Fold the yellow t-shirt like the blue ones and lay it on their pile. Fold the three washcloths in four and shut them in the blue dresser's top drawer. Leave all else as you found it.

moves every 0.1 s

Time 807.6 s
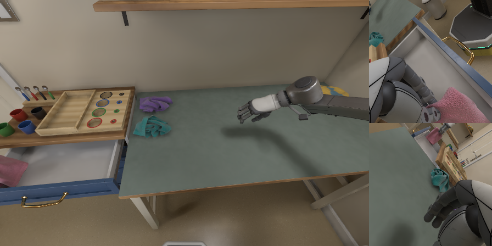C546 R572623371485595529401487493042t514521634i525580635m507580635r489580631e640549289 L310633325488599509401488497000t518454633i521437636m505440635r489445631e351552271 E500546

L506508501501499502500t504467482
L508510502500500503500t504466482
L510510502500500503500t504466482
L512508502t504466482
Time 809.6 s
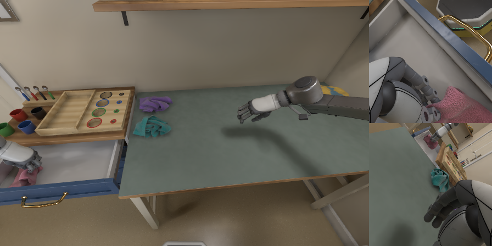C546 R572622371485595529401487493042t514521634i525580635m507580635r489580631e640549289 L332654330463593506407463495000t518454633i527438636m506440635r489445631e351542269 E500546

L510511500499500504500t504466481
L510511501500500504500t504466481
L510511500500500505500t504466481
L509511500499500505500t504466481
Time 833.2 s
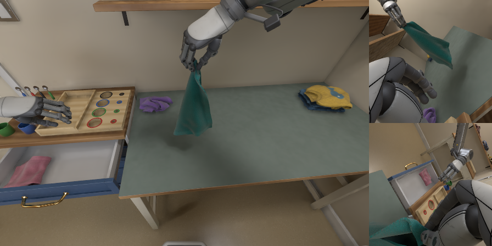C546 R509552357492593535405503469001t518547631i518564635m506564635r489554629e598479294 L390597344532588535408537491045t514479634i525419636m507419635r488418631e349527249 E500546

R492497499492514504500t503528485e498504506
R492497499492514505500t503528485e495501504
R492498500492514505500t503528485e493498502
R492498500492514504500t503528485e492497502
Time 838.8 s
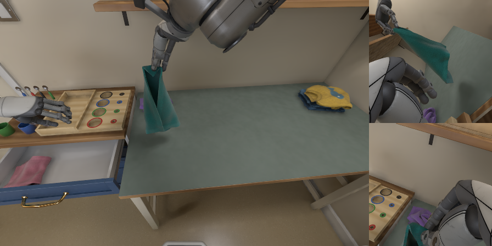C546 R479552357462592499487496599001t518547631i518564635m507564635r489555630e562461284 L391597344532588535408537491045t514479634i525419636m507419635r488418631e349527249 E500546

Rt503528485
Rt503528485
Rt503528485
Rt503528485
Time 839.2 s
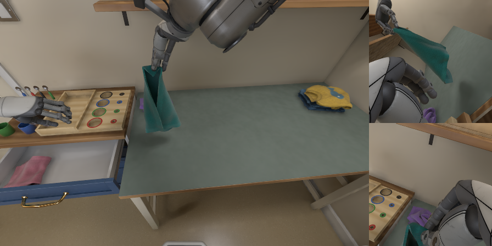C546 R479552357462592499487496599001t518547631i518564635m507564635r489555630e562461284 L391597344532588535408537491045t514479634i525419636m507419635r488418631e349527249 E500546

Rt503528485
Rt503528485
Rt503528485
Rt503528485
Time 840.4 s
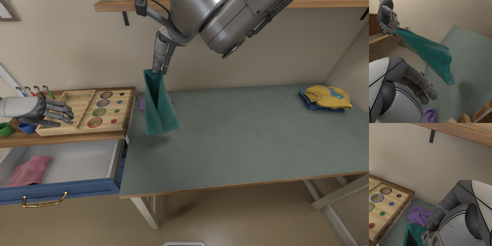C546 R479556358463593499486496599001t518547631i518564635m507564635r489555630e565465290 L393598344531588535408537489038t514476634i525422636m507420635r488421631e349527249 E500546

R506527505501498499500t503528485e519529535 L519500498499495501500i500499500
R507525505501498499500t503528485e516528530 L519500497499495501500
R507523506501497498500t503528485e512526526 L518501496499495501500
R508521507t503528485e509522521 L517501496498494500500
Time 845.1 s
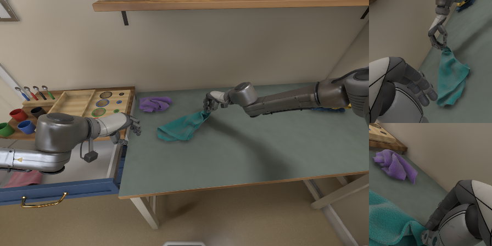C546 R530634400476597508448480583001t518547631i518564635m506564635r489555630e609548319 L450612339509596525435525428036t514476634i525423636m507423635r488422631e354539275 E500546

Rt503528485 L521504506502494498500
Rt503528485 L533508511503491497500
Rt503528485 L537510513503490497500
Rt503528485 L536510512503489497500e530533545
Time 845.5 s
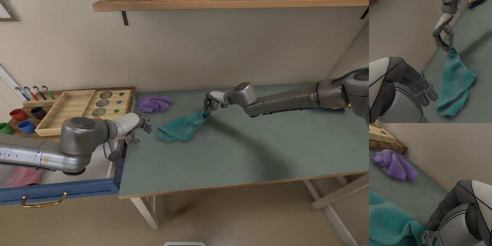C546 R530634400476597508448480583001t518547631i518564635m506564635r489555630e608548319 L462615343509595529445529422036t514476634i525423636m507423635r488422631e360549289 E500546

Rt503528485 L534511511504489497500e532534541
Rt503528485 L532511510505489497500e534534537
Rt503528485 L530513510504489497500
Rt503528485 L529514511504489497500
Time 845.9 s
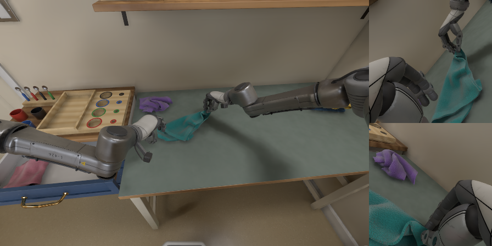C546 R530634400476597508448480583001t518547631i518564635m506564635r489555630e608548319 L475620348508593535460536416036t514476634i525423636m507423635r488422631e374564305 E500546

Rt503528485 L528514510504489497500
Rt503528485 L526514509504489497500
Rt503528485 L524515509504489497500e536531516
Rt503528485 L523515510504489497500e536527514
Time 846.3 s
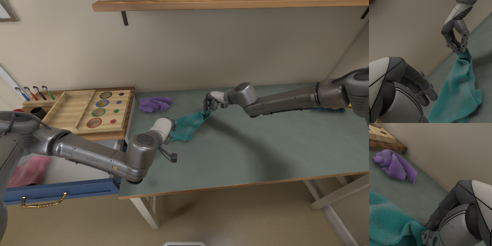C546 R530634400476597508448480583001t518547631i518564635m506564635r489555630e608548319 L485626353506591541474541412036t514476634i525423636m507423635r488422631e390578313 E500546

Rt503528485 L521516510504489497500e534527510
Rt503528485 L519517509504489497500e532528506
Rt503528485 L518516509504489497500e532526504
Rt503528485 L517517508504489498500e533525503
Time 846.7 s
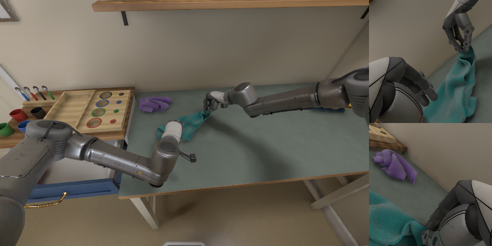C546 R530634400476597508448480583001t518547631i518564635m506564635r489555630e608548319 L495634358503588547493547412036t514476634i525423636m507423635r488422631e404590316 E500546

Rt503528485 L515519508504489499500e534524501
Rt503528485 L514520507503488500500e534523499
Rt503528485 L512520507503488500500e533521498
Rt503528485 L510517506503490500500
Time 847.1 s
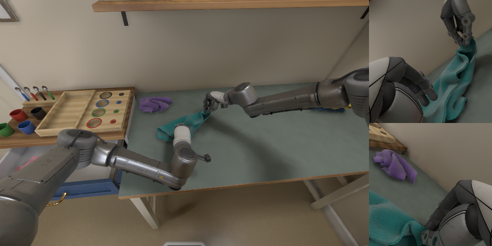C546 R530634400476597508448480583001t518547631i518564635m506564635r489555630e608548319 L500643362495586551508551414036t514476634i525423636m507423635r488422631e418600316 E500546

Rt503528485 L505510503
Rt503528485 L501502500501498500500
Rt503528485
Rt503528485 L499499499500500500500
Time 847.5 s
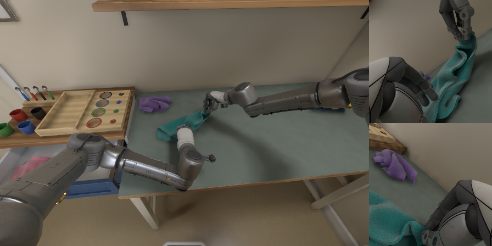C546 R530634400476597508448480583001t518547631i518564635m506564635r489555630e608548319 L502645363492585552513552416036t514476634i525423636m507423635r488422631e422602315 E500546

Rt503528485 L499499499
Rt503528485
Rt503528485 L499499500
Rt503528485 L498499503
Rt503528485 L498500506
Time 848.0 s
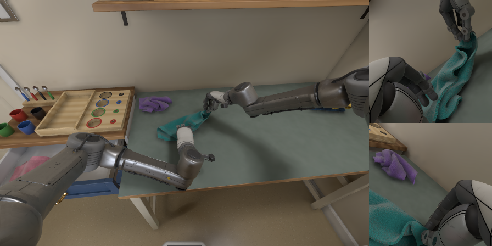C546 R530634400476597508448480583001t518547631i518564635m506564635r489555630e608548319 L501645364492585552513552416036t514476634i525423636m507423635r488422631e422602315 E500546

Rt503528485 L498500508
Rt503528485 L498499508
Rt503528485 L498499507
Rt503528485 L497500507
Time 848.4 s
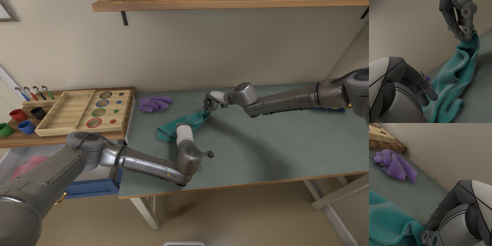C546 R530634400476597508448480583001t518547631i518564635m506564635r489555630e608548319 L501645368492585551513552416036t514476634i525423636m507423635r488422631e421601316 E500546

Rt503528485 L497500507
Rt503528485 L498500507
Rt503528485 L498500507e500495503
Rt503528485 L498500506
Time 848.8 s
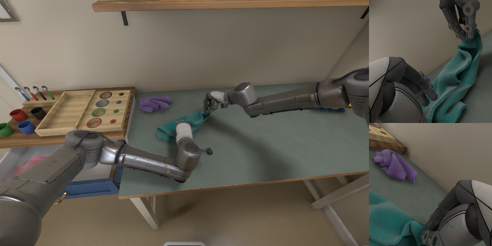C546 R530634400476597508448480583001t518547631i518564635m506564635r489555630e608548319 L500646371492585552512552416036t514475634i525423636m507423635r488422631e421600317 E500546

Rt503528485
Rt503528485
Rt503528485
Rt503528485
Rt503528485 Lt500498500i500503500m500503500r500503500
Rt503528485 Lt500491499i499506499r500506500
Rt503528485 L499499498t502478494i499513497m500507498r500507500
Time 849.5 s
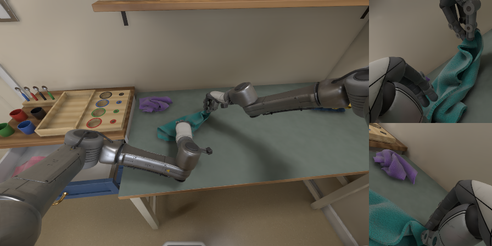C546 R530634400476597508448480583001t518547631i518564635m506564635r489555630e608548319 L500646371492585551513552416030t515472634i525426635m507425635r488425631e421600317 E500546

Rt503528485 Lt504466487i498520493m500511496r500506500
Rt503528485 L499499498t503469486i498519493m499511496r500505500
Rt503528485 L499499498t501479491m499508498r500504500
Rt503528485 L499499497t501479491i499515495m500507499r500503500
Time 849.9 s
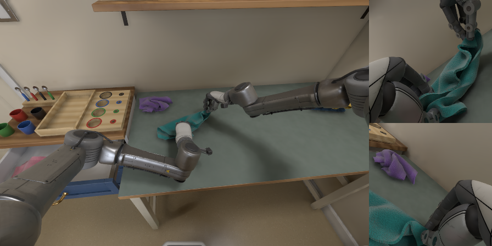C546 R530634400476597508448480583001t518547631i518564635m506564635r489555630e608548319 L500646371492585552513552416004t518455629i523435633m506433633r488432631e420600317 E500546

Rt503528485 Lt501478490i499517494m500507498r500503500
Rt503528485 L499499498t502477489i498519493m500509497r500504500
Rt503528485 L499499497t502477489i498520493m500510497r500504500
Rt503528485 L499499496t502476488
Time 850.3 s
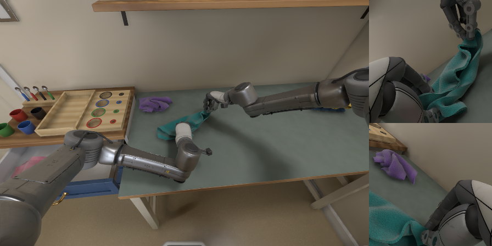C546 R530634400476597508448480583001t518547631i518564635m506564635r489555630e608548319 L500646370492585552513552416003t518454630i524435634m506435634r488437632e420600316 E500546

Rt503528485 L500499496t502475487i498521492m499510496r500503500
Rt503528485 L500499497t502474487i496521492m499511496
Rt503528485 L500500497t503474487i496521492r500502500
Rt503528485 L499500497t503473487m500511496
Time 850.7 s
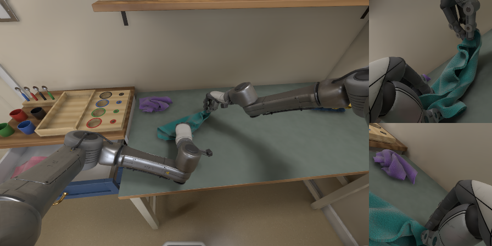C546 R530634400476597508448480583001t518547631i518564635m506564635r489555630e608548319 L500646369492585552513552416002t518454631i524436635m506436634r489439632e420601316 E500546

Rt503528485 L499500497t503472486i498522491m500511496r500502500
Rt503528485 Lt503472485i498523490
Rt503528485 Lt503472485m500512495r500502500
Rt503528485 Lt503471485
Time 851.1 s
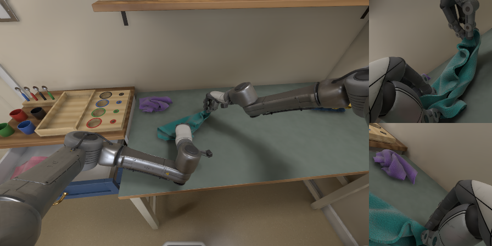C546 R530634400476597508448480583001t518547631i518564635m506564635r489555630e608548319 L500646369492585552512552416001t518454631i528438635m506436635r489441632e420601316 E500546

Rt503528485 Lt503471485i493521491m499513494r500502500
Rt503528485 Lt503470485m499513494
Rt503528485 Lt503471485
Rt503528485 Lt503471485i498524490
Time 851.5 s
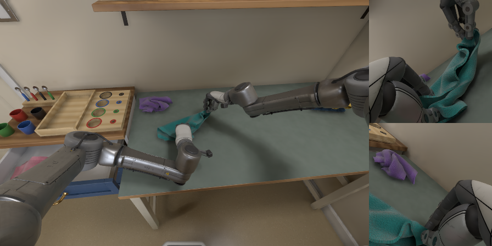C546 R530634400476597508448480583001t518547631i518564635m506564635r489555630e608548319 L500646369492585552512552416000t518454632i522436635m506438635r489443632e420601316 E500546

Rt503528485 Lt503471485m500511495
Rt503528485 Lt503471485
Rt503528485 L499499499t503470484m500512495r500501500
Rt503528485 L498499499t503469484i490519491r500502500
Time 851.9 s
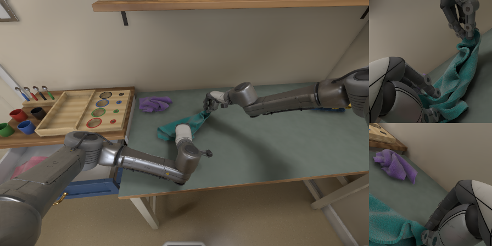C546 R530634400476597508448480583001t518547631i518564635m506564635r489555630e608548319 L500646369492585552513552416000t518454632i531441635m507438635r489444632e420601316 E500546

Rt503528485 Lt504469484
Rt503528485 Lt504469484m499513494
Rt503528485 Lt504469484
Rt503528485 L500498499500501500500t504469483m498513494r500501500
R499491496501499499500t503528485 L497488498500505500500t504469483
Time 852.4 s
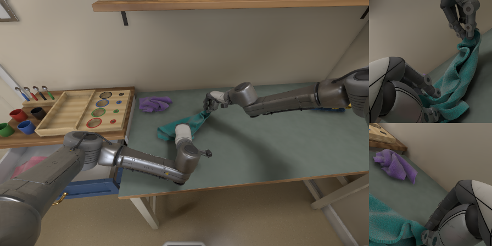C546 R530634400476597508448480583001t518547631i518564635m506564635r489555630e608548319 L500645369493585551512552415000t518453632i532441635m507438636r489446632e420601316 E500546

R498481492501499498500t503528485 L494476498499509500500t504469483i490520491e479479507
R497475489501499498500t503528485 L491468497498511500500t504469483e473472507
R495475488501499498500t503528485 L490467496498512500500t504469483i493523490m500513494e471471505
R497476488501498498500t503528485 L490468496497512500500t504469483i500527488e471471503
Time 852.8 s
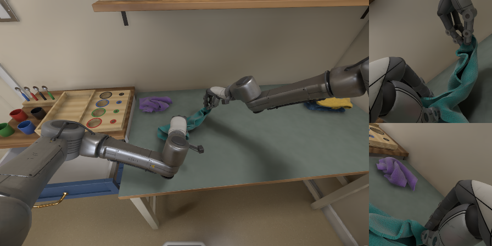C546 R529624396479597510446480582000t518547631i518564635m506564635r489555630e609538318 L497633368501587550497550413000t518453632i522436637m506441635r489446632e410591318 E500546

R497476488501498497500t503528485 L491470497497512500500t504469483e471471501
R497476487499498497500t503528485 L491470496496512499500t504469483i498527488e471469499
R497476485497498498500t503528485 L489470495495512499500t504469483e470468496
R497476484497498498500t503528485 L488470495494511499500t504469483e469468494
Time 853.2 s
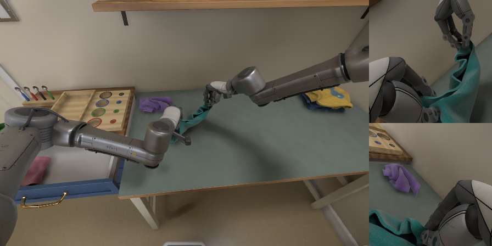C546 R529614390482598508443483581000t518547631i518564635m506564635r489555630e608525316 L493621366510590543482544412000t518453632i525437637m507440635r489446632e397578318 E500546

R497476483497498498500t503528485 L488472494494512499500t504468483e471467492
R496476482496498498500t503528485 L488472493494512499500t504468483e470465490
R496476481496497498500t503528485 L488472493494512499500t504468483e471465488
R497477480496497498500t503528485 L488472493494512499500t504468483m499512494r500501500e475466487
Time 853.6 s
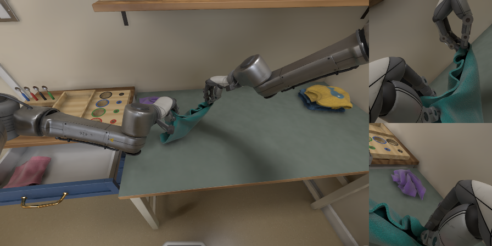C546 R527606383484599503440488579000t518547631i518564635m506564635r489555630e605511313 L489611363516593534469538413000t518453632i525437637m507440636r489446632e385563314 E500546

R497477480496498498500t503528485 L488472492495512499500t504468483e476466485
R497477480496498497500t503528485 L488473492494512499500t504468483e478464485
R497477479496498497500t503528485e488482495 L489474492494512499500t504468483i496527488e481464484
R497477480495498498500t503528485e486472489 L490474493494511499500t504468482
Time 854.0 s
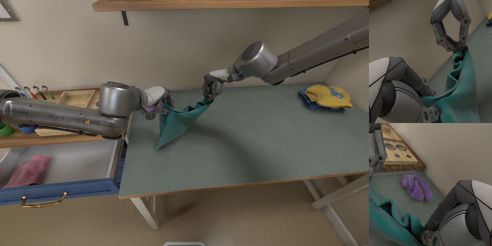C546 R525595375487599497438494578000t518547631i518564635m506564635r489555630e602499308 L484598360523595522453530417000t518453633i524436637m506440636r489447632e375548307 E500546

R502479480494498497500t503528485 L491474494493511498500t504468482
R499477479493498499500t503528485 L491474493493511498500t504468482
R497477479492498499500t503528485e489479490 L491474492493511497500t504468482
R497478480491498499500t503528485m500488495e492484491 L492475493492510497500t504468482
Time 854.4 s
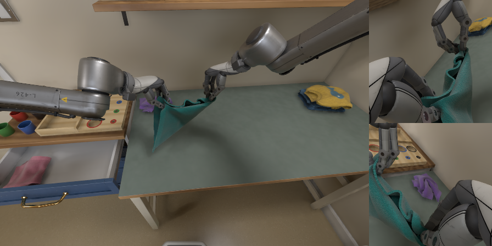C546 R525586365489598486435503576001t518547631i518564635m506563635r489555630e597487302 L480588356529595507441524423000t518453633i524436637m506440635r489447632e370533300 E500546

R498479481491498500500t503528485e496488491 L493475494492510497500t504468482
R498479480491498500500t503528485e498490491 L494475493492510497500t504468482
R497478479491498500500t503528485r500499500e499490492 L494475493492510497500t504468482
R497479479492498500500t503528485e498491492 L493476493493509497500t504468482
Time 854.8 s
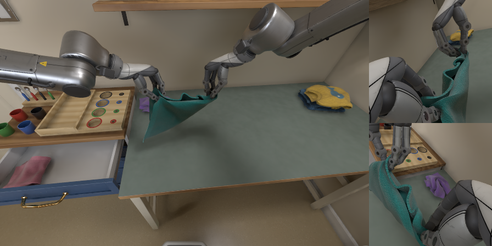C546 R524578357489596475434512574000t518547631i518564635m506563635r489555630e596481297 L478579354533594494432519429000t518453633i524436637m506441635r489447632e370515293 E500546

R497479479492498500500t503529485e498492492 L494477493493509497500t504468482e504482494
R498486485494499499500t503529485r500502500e498495496 L497484493494507498500t504468482e500499500
R499494494t503529485e499499501 L500493495t504468482
Rt503529484r500500499e499502503 Lt504468482
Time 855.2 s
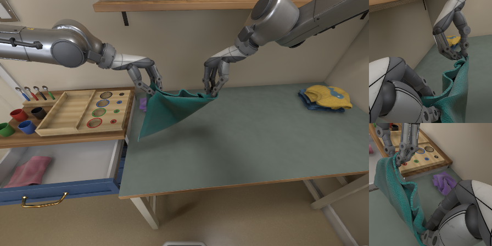C546 R523572352490594467433518572000t518547632i518564635m506563635r489556630e596478294 L476572352536592484427517434000t518453633i524436637m506441635r489447632e371511291 E500546

Rt503529484m500488495r500497499 Lt504468482
Rt503529484 L501499498500501500500t504468482
Rt503529484 Lt504468482
Rt503529484 Lt504468482
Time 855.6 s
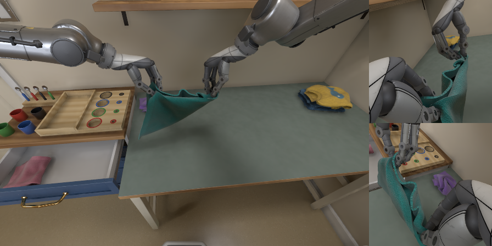C546 R523572352490594467433518572000t518547632i517564635m506563635r489553629e596478294 L476572352535592484426517435000t518453633i524436637m506441635r489447632e371511291 E500546

R501499498t503529484r500501500 Lt504468482
R501499498t503529484 Lt504468482
Rt503529484 Lt504468482
Rt503529484r500499500 Lt504468482
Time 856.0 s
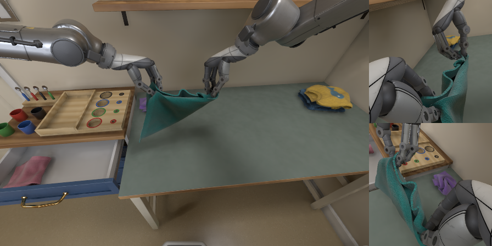C546 R523572351490594467433518572000t518547632i517564635m506563635r489553629e596478294 L476572352535592484426517435000t518453633i524436637m506441635r489447632e371511291 E500546

Rt503529484 Lt504468482
Rt503529484 Lt504468482
Rt503529484r500501500 Lt504468482
Rt503529484 Lt504468482
